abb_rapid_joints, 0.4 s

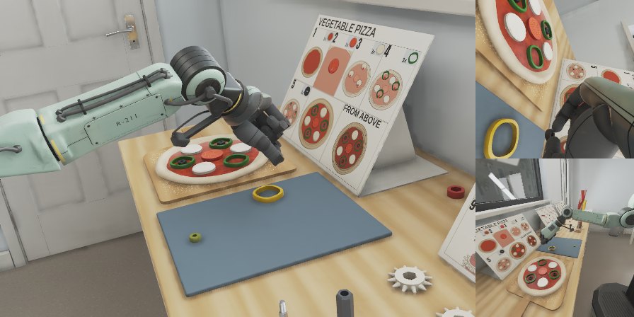R joints 19 13 87 25 -58 -84, 697 -142 931, 43 -40 -81, 68 74 0, 3, tips 23 39 129, 25 68 131, 8 53 80, -13 50 72. Torso joints 775. Base. Camera 103 -758 1299, 57 72 -39, 75 -66 -12
MoveAbsJ [18.8,13.3,87.4,25.4,-57.6,-83.8], vmax, fine, tool0;
g_MoveTo 2.7;
Set_thumb [22.5,38.5,128.7];
Set_index [24.6,67.9,130.8];
Set_middle [8.3,52.8,80.1];
Set_ring [-13.1,49.8,72.0];
Set_torso [775.1];
Set_base [0.0,0.0,0.0];

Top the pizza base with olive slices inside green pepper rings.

MoveAbsJ [8.7,12.3,87.3,22.1,-54.9,-79.3], vmax, fine, tool0;
g_MoveTo 0.0;
Set_thumb [23.0,41.6,127.5];
Set_index [25.0,66.3,129.4];
Set_middle [8.2,52.7,80.5];
Set_ring [-13.1,49.4,72.5];
